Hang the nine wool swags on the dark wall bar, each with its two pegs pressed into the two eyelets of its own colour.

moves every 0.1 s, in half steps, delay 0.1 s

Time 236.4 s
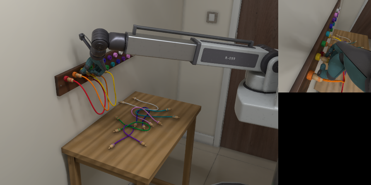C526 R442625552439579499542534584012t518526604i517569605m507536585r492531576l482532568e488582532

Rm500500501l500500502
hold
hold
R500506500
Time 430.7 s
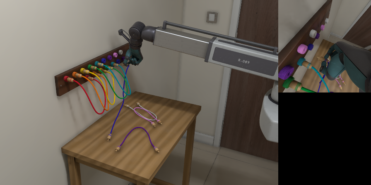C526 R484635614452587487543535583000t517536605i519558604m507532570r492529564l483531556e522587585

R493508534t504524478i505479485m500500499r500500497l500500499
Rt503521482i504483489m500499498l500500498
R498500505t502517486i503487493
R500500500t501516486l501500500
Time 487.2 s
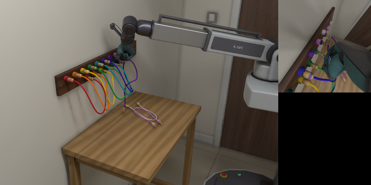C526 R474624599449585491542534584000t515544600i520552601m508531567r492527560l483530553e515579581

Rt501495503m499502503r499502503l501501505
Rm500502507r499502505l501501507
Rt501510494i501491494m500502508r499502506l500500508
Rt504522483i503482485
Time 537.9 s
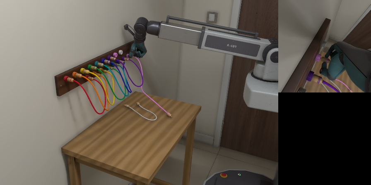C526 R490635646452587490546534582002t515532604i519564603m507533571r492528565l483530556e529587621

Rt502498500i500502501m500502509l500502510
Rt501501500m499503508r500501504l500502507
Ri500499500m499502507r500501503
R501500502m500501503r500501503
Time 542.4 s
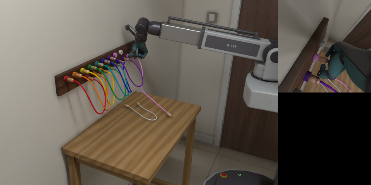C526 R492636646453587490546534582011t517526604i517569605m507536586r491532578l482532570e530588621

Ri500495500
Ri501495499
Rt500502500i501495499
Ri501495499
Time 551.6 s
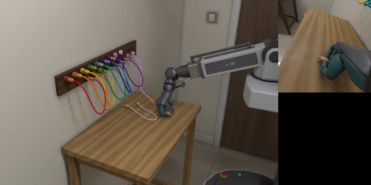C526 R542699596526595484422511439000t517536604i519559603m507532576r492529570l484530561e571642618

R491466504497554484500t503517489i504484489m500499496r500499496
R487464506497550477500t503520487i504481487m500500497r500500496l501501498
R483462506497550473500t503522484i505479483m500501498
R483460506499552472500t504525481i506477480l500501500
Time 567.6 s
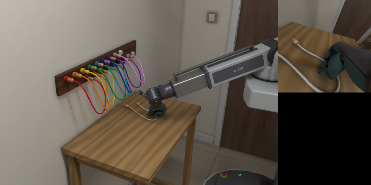C526 R521703604471593525566500576003t518531603i518563603m507536587r491532578l482532570e544651573

Rt499495502i499505503
Rt499499501i500501501
Rt499503500i500496500
hold
R499502503t499504500i500496500
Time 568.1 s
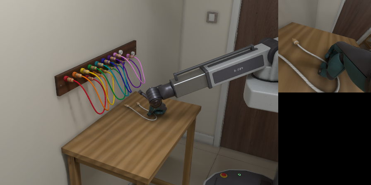C526 R521703604471593525566500576004t518531604i518563604m507536587r491532579l482532570e544650573

Rt500504501i501496500
Ri501496499
Rt500503500i501495499
Rt499503500i500495499
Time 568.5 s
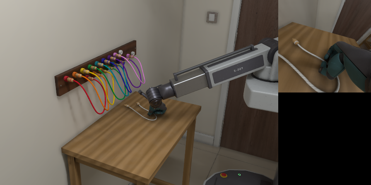C526 R521703604471593524565500576000t518535604i519558604m507536587r491532579l482532570e544650573

Rt499503500i500496499
Rt499503500
Rt500504501i501496499
Ri501496499
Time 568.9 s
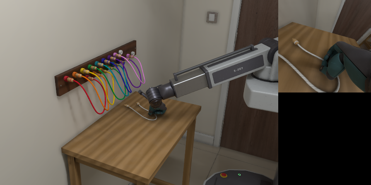C526 R521703604471593524566500576000t518539603i520553603m507536587r491532579l482532570e544650573

Rt500504501
R499504503
Ri500497498
R503504501t500500499i500499498
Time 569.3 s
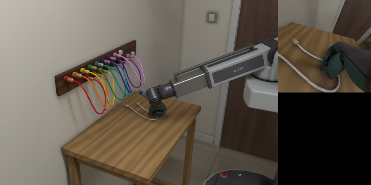C526 R521703604471593524566500576000t518540604i520552603m507536587r491532579l482532570e544650573

R515498495t500503497i501495496m500499499r500499498l501500499
R535492484t501508494i502491493m500498496r500499496l501499496
R554486474t501509494i502490493
R570488465t500506497i501494496m500498496r500499496l502499496
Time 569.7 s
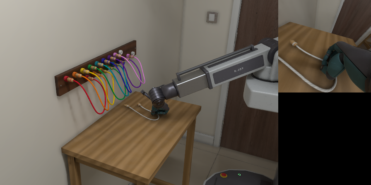C526 R526702602471593525565500576000t518540604i520552602m507535584r492531576l482532568e547650572

R578492459t500505497i501495496m500498496r500499496l502500496
R581498460i501494496m500498496r500499496l501500496
R573500463t501507496i502493495m500499496r500499496l501499496
R564504467t501508495i501492494m500499496r500499496l500499496
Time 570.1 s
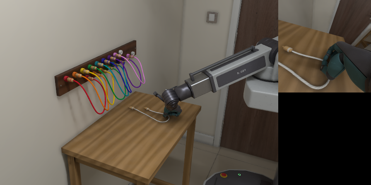C526 R544701592471592525565500576000t518539604i521551602m507533579r492530572l484531562e566647563

R552508475t501509495i501491494m500499496r500499496l500500496
R539508480t502510494i502491493l500500498
R519504489t501505497i501497497m500500501r500500501l500500502
R505500498t500495500i499509501m500502505r500501503l500500506
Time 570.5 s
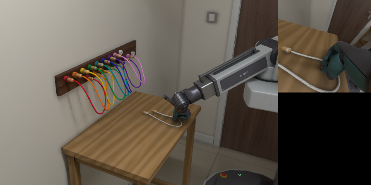C526 R553702587471592525565500576000t517539604i520551603m507532576r492529568l483531559e573648560

R499498503t500488500i498517502m500503509r499503506l499501510
R497494503t500487501i498517503m500503509r499502506
R491482509t500491501i498510502m499503506r500501503
R481470515499500503500t500496500r500500502
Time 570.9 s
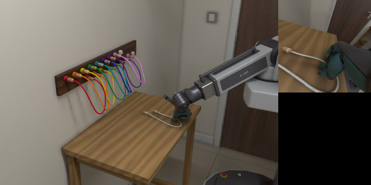C526 R552700588471593524565500576009t517527604i518568605m506535586r491531576l482531568e573646560

R458468530495500509500i499501500m500501501r500500502l500501502
R439472540491500515500l500501502
R431482546490500517500l500501502
R431490546493500518500
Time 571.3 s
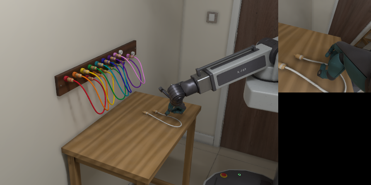C526 R543695593465591521565508575012t517526604i517569605m506536587r491531578l482532570e569642565

R440496542493500514500
R451498533495500509500
R471500519
R489500509r500500499
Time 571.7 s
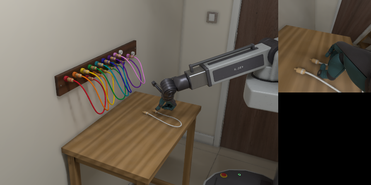C526 R531694601458589517565517574012t517526604i517570605m507536587r491531579l482532570e561639574

R498500505501500502500
R499500503
R499502503t500502500i500498500
R489508509501496502500i500498499
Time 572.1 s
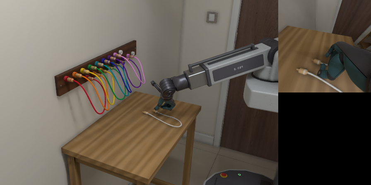C526 R531694601457589517564517575011t517526604i517569605m507536587r491531578l482532570e560640574

R477516517501494502500t500507498i501493497m500499497r500499497l501500498
R477526517501494502500t500500499i500499500m499500500r500500499l500500501
R483532512501494502500t501504499i501495499m500499498r500499498l501500499
R491534509t500498501i499502501m500501502r500500501l500500502
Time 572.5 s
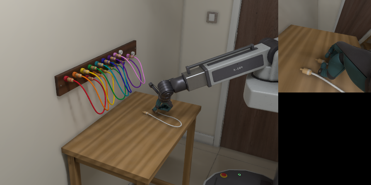C526 R527698604455588516562517577006t517530603i518565604m506536585r491531577l482532569e558643576

R496528506i500500501
R497518503t499501501i500497500
R499510503t500504501
Ri500496500
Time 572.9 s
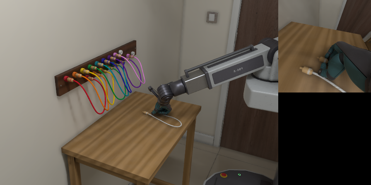C526 R526703604455588516561517578004t517530604i518563604m506536587r491531579l482532571e558647576

Rt500504500i500497500
R498504501t500499499i500501501
Rt501505497i501495498m500499498r500500497l501500499
Rt501511494i502490495m500498496r500499496l502499496
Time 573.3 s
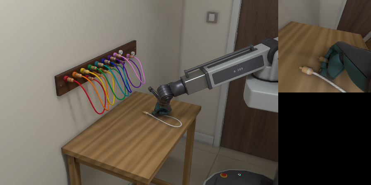C526 R526703604455588516560517578001t517532604i519560603m506536587r491531579l482532571e558648576

Rt501515493i502487493m500498496r500499496
Rt501515493m500498496r500499496l502499496
Ri501487493m500498496r500499496l502499496
Rt502516491m500498496r500499496l501499496
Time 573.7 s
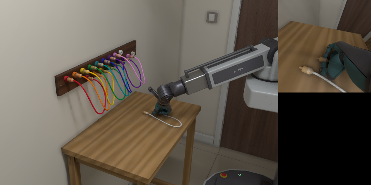C526 R526703604455588516560517578000t517534605i523558603m506534582r491530575l483531566e558648576

R499498503t503519488i500485490m500499496r500499496l501499496
R499470503t505527480i504477481m500499496r500499496l501500497
R499436503t505529476i506475477m500499496r500499496
R499404503498498501500t504526480i505478482m500499496r500499496l500500498
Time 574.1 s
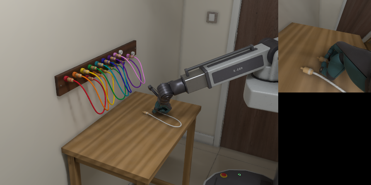C526 R526699604455588516561517578000t517535605i519558603m507532577r492529571l484530561e558646576

R498384501497496503500t504525481i505479483m500499496r500499496
R497374499497496503500t505527478i506477481r500500496l500501499
R497370499497496503500t506530474i506476478m500500497r500500496l500501499
R497368497497494503500
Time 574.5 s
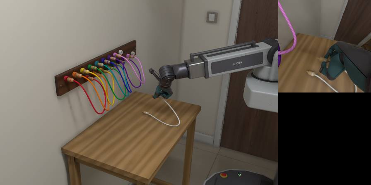C526 R526671604453587512558520579000t517535606i519557602m507531572r492528567l483530558e560621577

R497366497497494503500m500501498r500500497l500501499
R496368495497494503500t504529474
R493368494495494504500
R491368491495494504500
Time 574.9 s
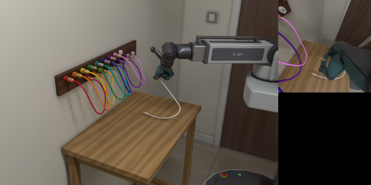C526 R525644602450586508554524581000t519536606i519558603m507532570r492528565l483531556e562598577

R489368490495494504500
R488370488495494504500
R485368487495494502500
R481370482495494502500
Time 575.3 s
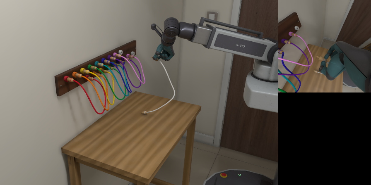C526 R523620599448586503550527582000t519536606i519558603m507532570r492528565l483531556e562581577

R473376484497494503500
R458406504497494503500
R445446529495494504500t502528474i507475476r500501498l501500501
R451508561495494502500
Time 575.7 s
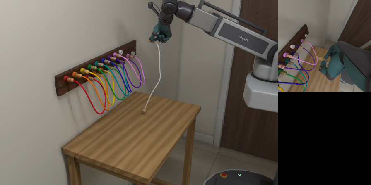C526 R517597598447585498546530583000t519536606i519558603m507532570r492528565l483531556e557560576

R468560585496494502500
R484588597497494503500
R489592599497496503500
R492590600
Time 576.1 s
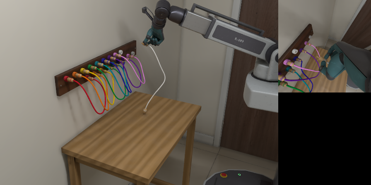C526 R510609614446584494542534584000t519536606i519558603m507532570r492529564l483531556e552566590

R490588601
R488582602
R485572599500500500500
R484558591
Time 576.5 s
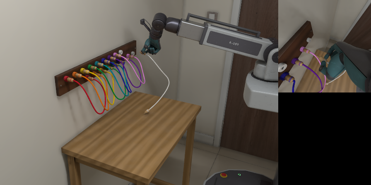C526 R508627635445584493542534584000t519536606i519558603m507532570r492529564l483531556e551581607

R482546582
R483534569
R484524558
R487514545
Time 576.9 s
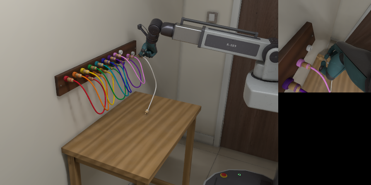C526 R504636652446584493542534584000t519536606i519558603m507532570r492529564l483531556e546590624

R488508532t501527476i506476477m500500499
R493502518t500523480i505478481r500499498l500500499
Rt499519484i505481485m500499498r500499497l500500498
R501500502t498515488i503485489
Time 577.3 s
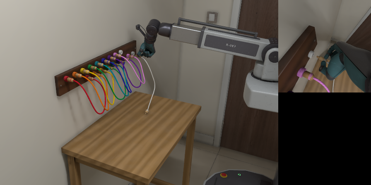C526 R502637656445583493542534584000t519536606i519558603m507532569r492529563l483531555e545591627

Rt497514489i503486490l501500500
Rm500501501r500501500l501500501
hold
hold
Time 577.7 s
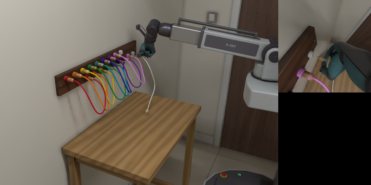C526 R502637656445583493542534584000t516536605i519558604m507532569r492528563l483531555e545591627

hold
Rt501514490i503485490l500500502
hold
hold
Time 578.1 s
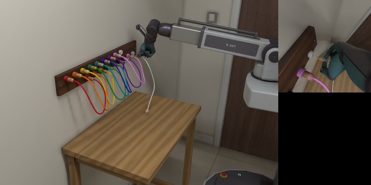C526 R502637656445583493542534584000t515536605i519558604m507532569r492529563l483531555e545591627

hold
hold
hold
hold
hold
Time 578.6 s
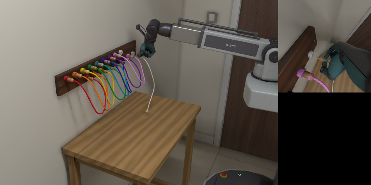C526 R502637656445583493542534584000t515536605i519558604m507532569r492529563l483531556e545591627

hold
hold
hold
Rt502513491i503485489
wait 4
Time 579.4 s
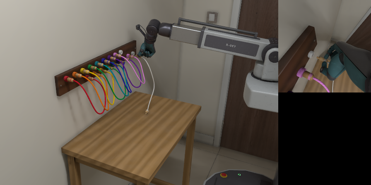C526 R502637656445583493542534584000t516536605i519558604m507532569r492529563l483531556e545591627

hold
hold
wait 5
R494492507499494498500
R490484511498490496500
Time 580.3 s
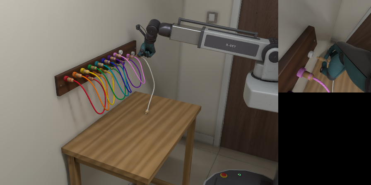C526 R502636656446584492541534585000t516536605i519558604m507532569r492529563l483531556e544590628

R488486512
R489494509
R490498507
R490500507
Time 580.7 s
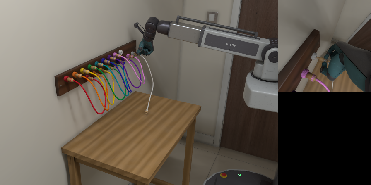C526 R500634657447584490539534586000t516536605i519558604m507532569r492529563l483531556e543589630

R492500506
R494500505t503515490i504484488
Rt504518488i505481485
Rt504521485i505479482
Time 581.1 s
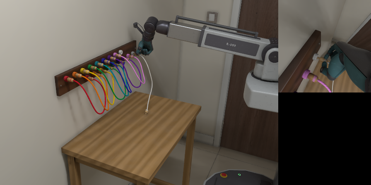C526 R499634658447584490539534586000t515535605i519558604m507532569r492529563l483531556e541589630

Rt505524482i506478479
Rt505526479i506476477
Rt506528476i507475474
R495498504
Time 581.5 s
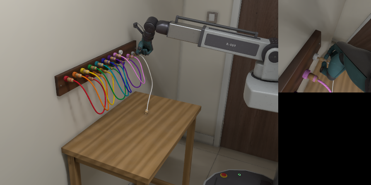C526 R499634658447584490539534586000t516535606i519558603m507532569r492529563l483531556e541589630

hold
R495500504
hold
hold
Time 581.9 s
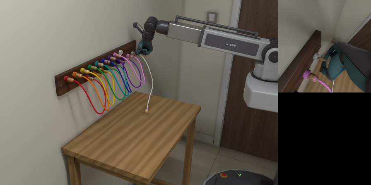C526 R499634658447584490538534586000t517536606i519558603m507532569r492529563l483531556e541589630

hold
hold
hold
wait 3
R493498508499498498500t505529474i507474473
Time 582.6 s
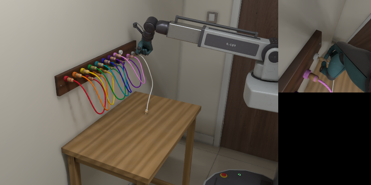C526 R498634658447584490538534586000t517536606i519558603m507532569r492529563l483531556e541589630

R487498510t505530472i508473471
R483498512
R479498512
R477500512
